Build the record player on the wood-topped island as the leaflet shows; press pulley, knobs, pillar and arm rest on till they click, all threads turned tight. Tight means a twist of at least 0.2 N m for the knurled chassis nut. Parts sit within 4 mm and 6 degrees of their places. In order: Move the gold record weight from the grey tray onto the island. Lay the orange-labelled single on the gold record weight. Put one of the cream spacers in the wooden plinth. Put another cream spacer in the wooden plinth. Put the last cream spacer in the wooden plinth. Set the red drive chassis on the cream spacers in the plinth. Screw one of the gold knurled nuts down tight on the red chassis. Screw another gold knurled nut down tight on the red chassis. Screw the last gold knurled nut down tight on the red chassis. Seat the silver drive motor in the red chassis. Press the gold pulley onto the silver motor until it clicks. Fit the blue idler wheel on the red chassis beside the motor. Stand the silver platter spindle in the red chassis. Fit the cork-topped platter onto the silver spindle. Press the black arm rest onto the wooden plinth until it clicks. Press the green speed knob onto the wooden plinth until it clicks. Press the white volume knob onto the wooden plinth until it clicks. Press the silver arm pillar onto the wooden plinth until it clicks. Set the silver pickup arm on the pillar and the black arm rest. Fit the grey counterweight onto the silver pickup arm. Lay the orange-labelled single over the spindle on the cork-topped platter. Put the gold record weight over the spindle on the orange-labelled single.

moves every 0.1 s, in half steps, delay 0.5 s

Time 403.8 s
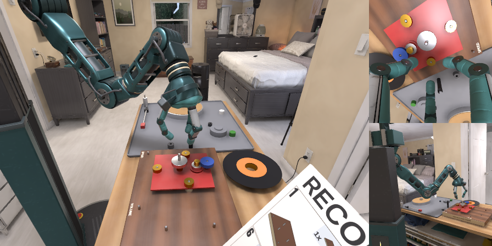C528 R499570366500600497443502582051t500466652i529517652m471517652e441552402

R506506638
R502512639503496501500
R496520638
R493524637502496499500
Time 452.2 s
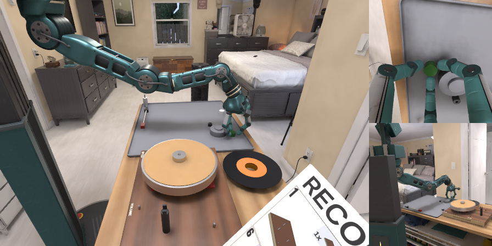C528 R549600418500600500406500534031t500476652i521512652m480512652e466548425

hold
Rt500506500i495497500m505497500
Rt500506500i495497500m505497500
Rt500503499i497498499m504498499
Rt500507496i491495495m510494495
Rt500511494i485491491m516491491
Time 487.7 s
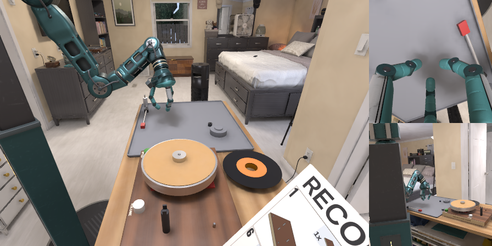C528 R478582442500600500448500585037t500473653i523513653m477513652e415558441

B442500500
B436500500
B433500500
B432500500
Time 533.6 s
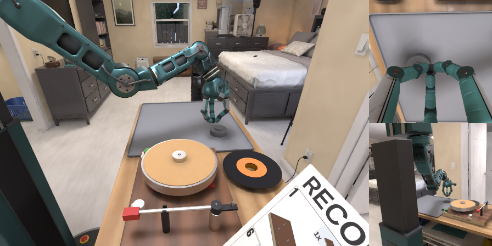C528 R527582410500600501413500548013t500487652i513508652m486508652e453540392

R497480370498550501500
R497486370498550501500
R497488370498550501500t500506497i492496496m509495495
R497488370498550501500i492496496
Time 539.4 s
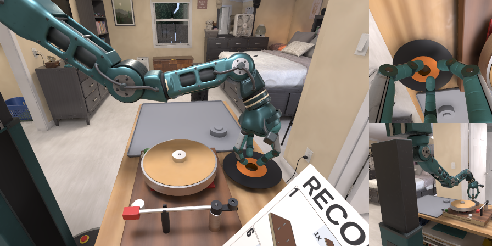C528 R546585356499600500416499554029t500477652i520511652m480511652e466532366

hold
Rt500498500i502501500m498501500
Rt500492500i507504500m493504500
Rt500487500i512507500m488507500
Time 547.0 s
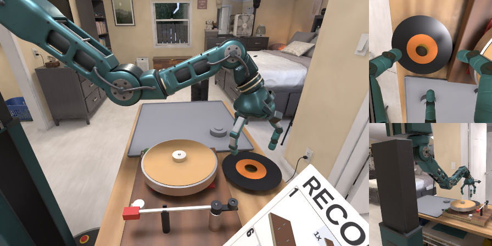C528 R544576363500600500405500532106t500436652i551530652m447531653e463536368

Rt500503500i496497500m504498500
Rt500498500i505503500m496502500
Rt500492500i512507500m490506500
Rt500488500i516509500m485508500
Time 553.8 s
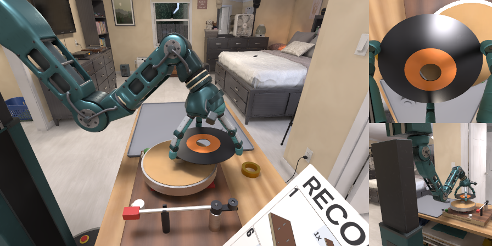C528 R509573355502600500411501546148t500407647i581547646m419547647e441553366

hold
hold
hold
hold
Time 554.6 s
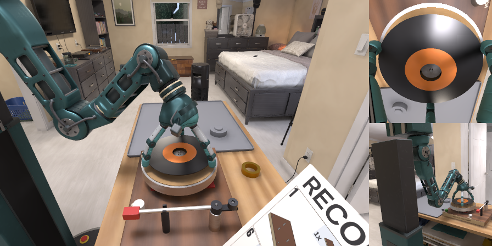C528 R496578353500600500415500552148t500407648i582547646m419547647e427559365

R500512500
R500510500
hold
R500500500502500499500
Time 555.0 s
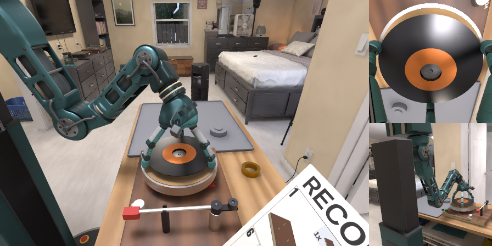C528 R496578353500600500415500552148t500407648i582547646m419547647e427559365

hold
hold
R500500500500502500500t500502500i497498502m502498501
Rt500501500i499499500m501499500
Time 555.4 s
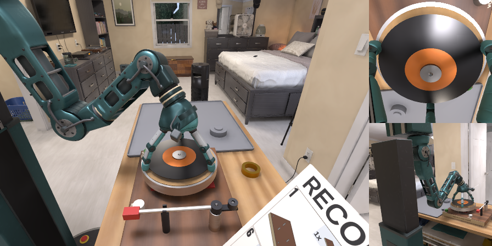C528 R496581353500600500415500552148t500407648i582547646m419547647e426559365

Rt500499500i501500500m499500500
R500498500500498500500t500498499i501501499m499501499
R500484500t500498499i502501499m498501499
R500472500t500495496i504502496m496503496
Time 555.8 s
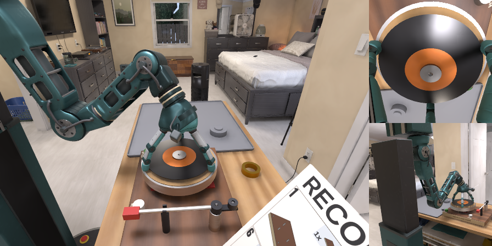C528 R496581353501600500415500552148t500407648i582547646m419547647e425559365

R500468500498500501500t500492494i507504495m493504494
R500476500i505503496
R500486500
hold
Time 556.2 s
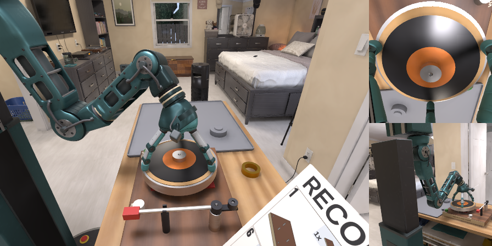C528 R496580353500600500415500552148t500406647i583548646m418547647e425559365

hold
R500500500
R506498501t500504503i498499501m502499501
R529490507500496500500t500510507i494496505m507496506
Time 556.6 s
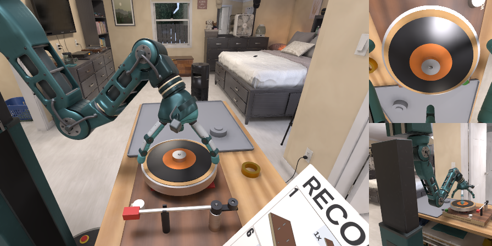C528 R496575353500600500415500552148t500398641i588551641m412551641e429558365

R557484513500490500500t500513509i490494508m510494508
R591488521500484500500t500511507i490494508m511494508
R614496527500482500500t500509506i489494508m511494508
R628504530500480500500t500507503i489494505m510494505
R631508530502478499500t500506502i489494503m510494503
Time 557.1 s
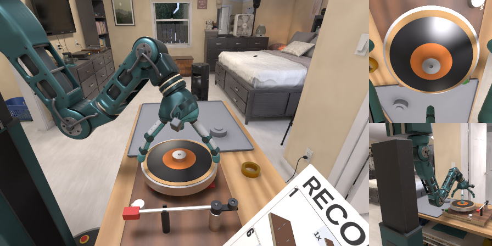C528 R497574353500600500415500552148t500400642i588551641m412551641e430558365

R627516531501480497500t500506500i490494501m510494501
R621522530501480497500t500505500i490494500m510494500
R603528525501482497500t500506500i490494500m510494500
R582534517499486496500t500507500i490494500m510494500
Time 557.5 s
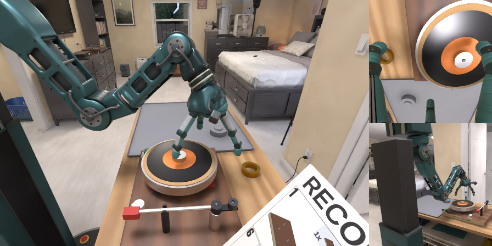C528 R516572357499600500409499542148t500413651i576544651m424544650e443552366

R549554513499492496500t500509500i490494500m510494500
R526570507t500509500i490494500m510494500
R508568502t500509500i490494500m510494500
R503554501t500509500i490494500m510494500
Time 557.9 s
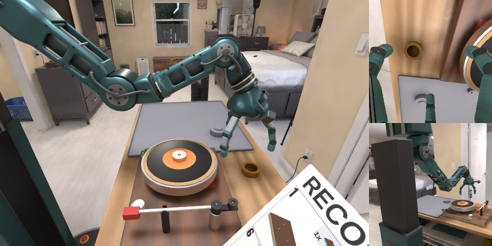C528 R541576363498600500404498529133t500421652i563536653m437536653e460539367

R500532500t500509500i490494500m510494500
Rt500509500i490494500m510494500
R499502498t500510500i496497500m505497500
Rt500510500i496497500m504497500
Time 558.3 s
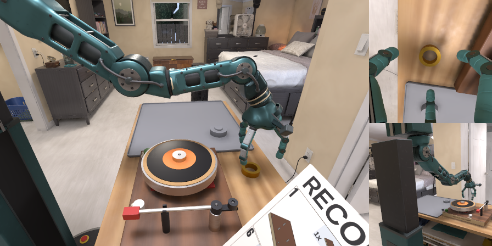C528 R551587365499600500403499524107t500432653i550529653m449529652e468530368

Rt500510500i497498500m504498500
R500500500t500511500
Rt500503500i494497499m505497499
Rt500501500i499499500m501500500
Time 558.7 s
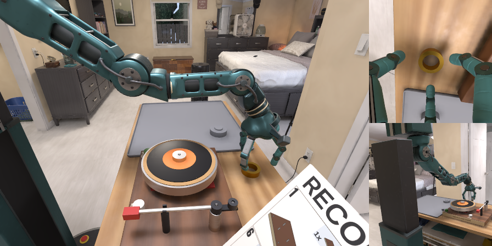C528 R551593365500600500403500524081t500443653i539522653m461523653e468530368

Rt500501500
R500510500t500505499i497498499m504498499
R500526500t500503500i501501500m499500500
R500536500t500502500
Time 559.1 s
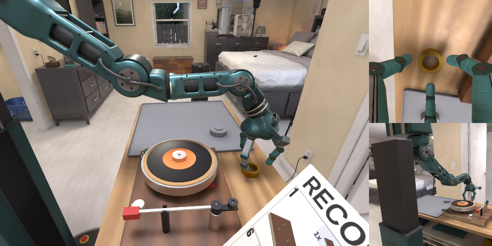C528 R551593365500600500403500524069t500455653i536521653m464521653e468530368

R500536500
R500528500
R500516500
hold
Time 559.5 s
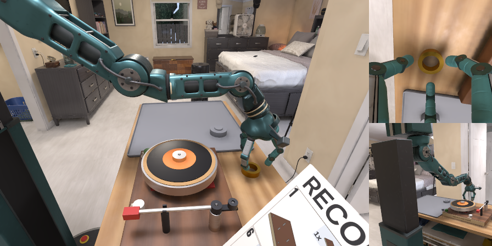C528 R551594365500600500403500524062t500459652i533519652m467519652e468530368

hold
Rt500501500i499499500m501500500
Rt500505500i496498500m504498500
hold
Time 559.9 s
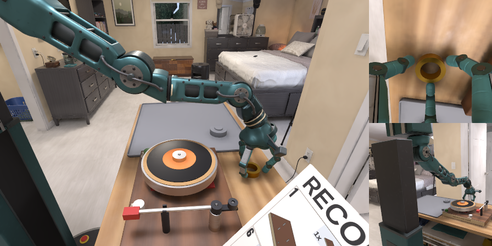C528 R551601365500600500403500524064t500460652i535520652m465520652e469528368

Rt500505500i496498500m504498500
Rt500505500i496498500m504498500
Rt500505500i496498500m504498500
Rt500501500i499499500m501499500
Rt500506498i491495497m508495497
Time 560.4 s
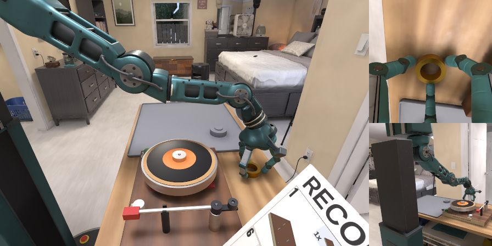C528 R551601365500600500403500524062t500461652i534519652m466519652e470528368

Rt500512496i484491494m516491494
Rt500516494i480489492m520489492
hold
R497480499
R494454499
R479430495500502500500
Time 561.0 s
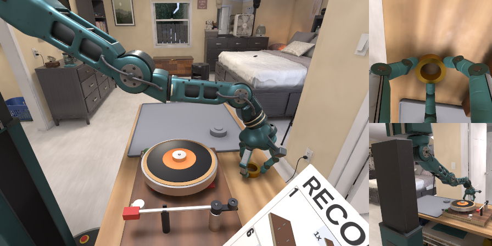C528 R551601365500600500403500524051t500467653i529517652m471517652e470528368

R459418489500506500500
R437414485500510500500
R423412482501514502500
R408424478501516502500
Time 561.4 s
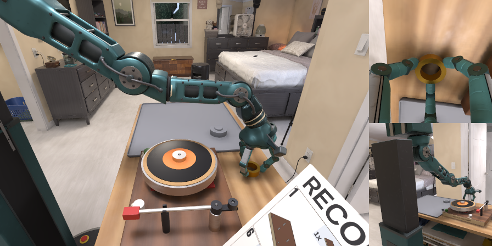C528 R551599365500600500403500524049t500468652i529517652m471517652e469529368

R394442475501518502500
R383462473499518503500
R377470472499520503500
R380478472499520503500
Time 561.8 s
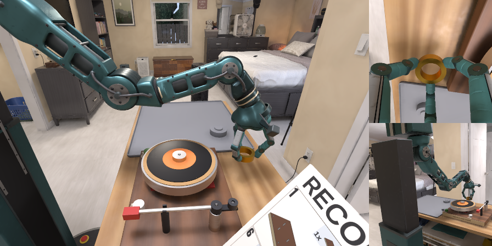C528 R541583363501600500404501529049t500468652i529517652m471517652e461538367

R391490474501518504500
R413502479501514504500
R442516486499510503500
R467520491499506503500
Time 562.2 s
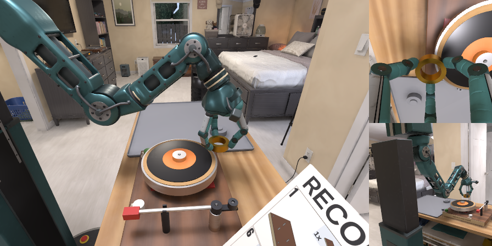C528 R523572358501600500408501539049t500468652i529517652m471517652e448548366

R485514496
R494504499
hold
hold
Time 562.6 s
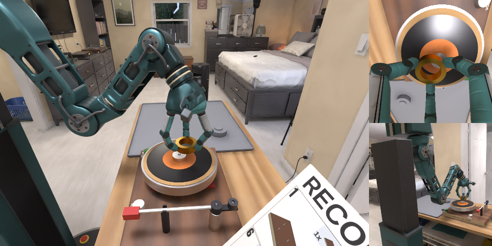C528 R499570353501600500414501551049t500468652i529517652m471517652e435556365

R499502503497500499500
R499506506490500499500
R499508506487500499500
R498508504
R500506500497500499500
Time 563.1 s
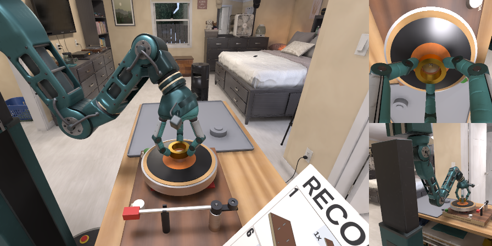C528 R496573353500600500415500552049t500468652i529517652m471517652e430558365

R501502497
R501500494503500501500
R501502494510500501500
R499504496513500501500
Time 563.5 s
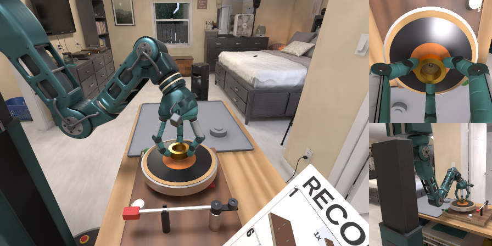C528 R496574353500600495415503552049t500468652i529517652m471517652e429558366

R499506498
R500508500
R498510501502500499500
R498510501
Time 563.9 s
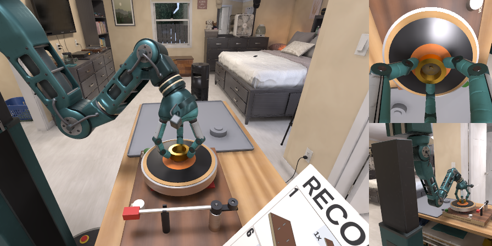C528 R496575353500600495415503552049t500468652i529517652m471517652e428558366

R500506500
hold
hold
R500502500t500510497i487492495m513492495
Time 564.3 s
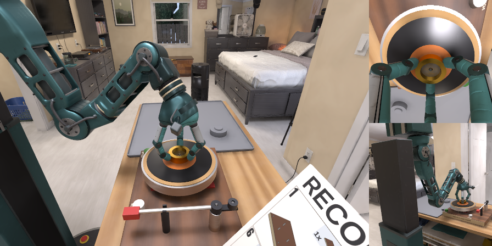C528 R496577352500600500415500552049t500468652i529517652m471517652e428559365

R500502500500502500500t500503499i496498499m504498499
Rt500499500i501500500m499500500
R500498500500500500500t500499500i501501500m499501500
R501476502t500498500i501501500m499501500
R502452503t500498500i502501500m498501500
R509438513t500494500i505503500m495503500
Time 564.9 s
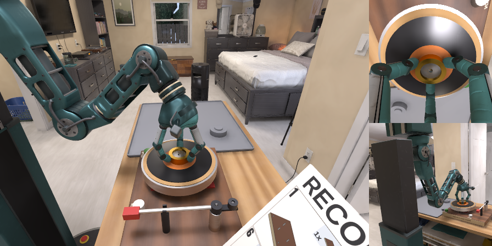C528 R496578353500600501415500552049t500468652i529517652m471517652e427559365

R517438529t500489500i509505500m491505500
R534446554t500490500i508505500m492505500
R547454574
R559464591
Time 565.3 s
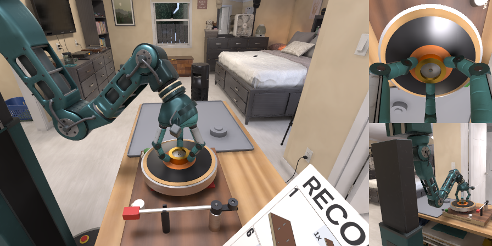C528 R496576353500600501415500552054t500465652i531518652m469518652e428559365

R560468597
R556476590
R547482577
R536488558500498500500
